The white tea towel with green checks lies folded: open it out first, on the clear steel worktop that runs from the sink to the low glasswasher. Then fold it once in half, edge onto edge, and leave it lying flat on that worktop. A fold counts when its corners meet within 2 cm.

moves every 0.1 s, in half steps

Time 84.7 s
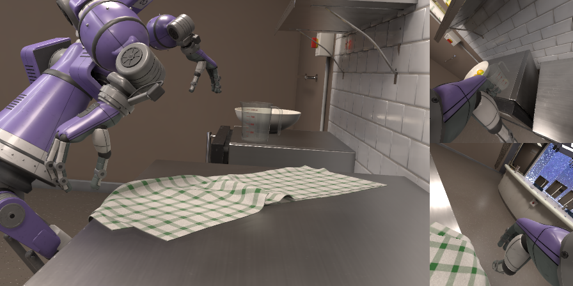C508 R447548454500600500412500452032t515524624i521570625m504571625r488571621e428467521 L492516673500600500425500434096t515512623i521394624m504394625r487393622e423477713

R532438517500486500500t500494500i500506500m500506500r500506500e539438536
R557458530500476500500t500491500i500509500m500509500r500509500e544444536
R578476538500468500500t500485500i500515500m500515500r500514500e543454533
R588486544503464499500t500482500i500517500m500517500r500516500e538464530
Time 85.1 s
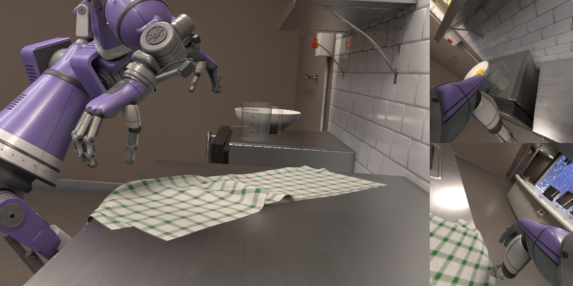C508 R458538459500600500421499439053t515513625i521581626m504582626r488582622e437455528 L492516673500600500425500434096t515512623i521394624m504394625r487393622e423477713

R589492547503464499500t500485500i500515500m500514500r500515500e531474526
R589494547500464500500t500501500i500499500m500498500r500499500
R590498548500462500500t500501500i500499500m500499500r500499500
R591502551501462498500t500496500i500504500m500504500r500504500
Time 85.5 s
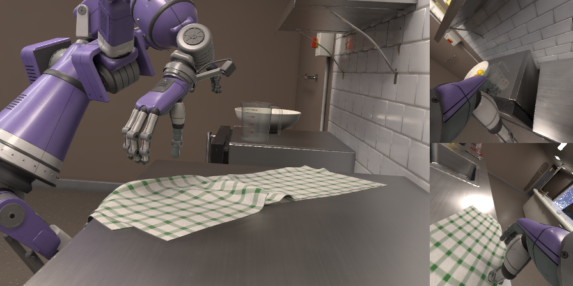C508 R480537471499600500444500417070t515504625i521590626m504589626r488590622e444450533 L492516673500600500425500434096t515512623i521394624m504394625r487393622e423477713

R587506553501464498500t500487500i500513500m500513500r500511500
R589510557501464498500t500485498i500511499m500515499r500512500
R588512556501464498500i500508498r500508500
R588514556500464500500r500507500
